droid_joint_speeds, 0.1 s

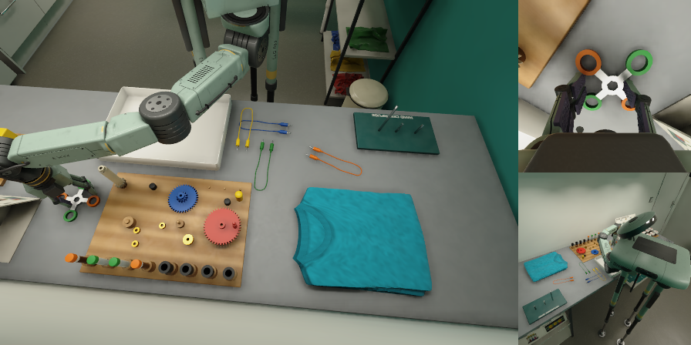R joints 43 96 97 56 80 88 61, 443 -631 19, 0 0 -100, 36 -93 0, 63. Torso joints 618. Base. Camera 875 -183 720, -42 14 -90, 33 95 0

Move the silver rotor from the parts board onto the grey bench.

[0.00, 0.00, 0.00, -0.01, 0.00, 0.00, 0.00, 0.55, 0.001, 0.000, 0.000, 0.00]
